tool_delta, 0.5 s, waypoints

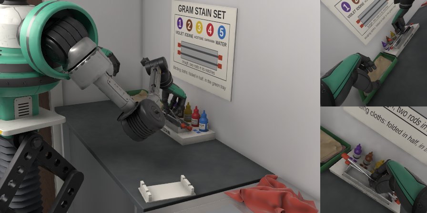R 41 493 1486, -15 98 15, 83 5 55, 0, tips 15 42 123, 22 50 125, 4 51 124, -13 48 121, -28 49 109. L -210 406 1698, 24 97 0, -97 24 -1, 34, tips 15 -23 124, 21 -72 125, 4 -72 125, -13 -72 122, -27 -74 109. Base. Camera 1422, 0 31 95, 100 -1 0

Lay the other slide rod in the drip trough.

R498499509500501499500t501508497i498492497m500500500r500500500l500501501 L500500500501500499501t500500500i500500500m500500500r500500500l500500500 B500500500
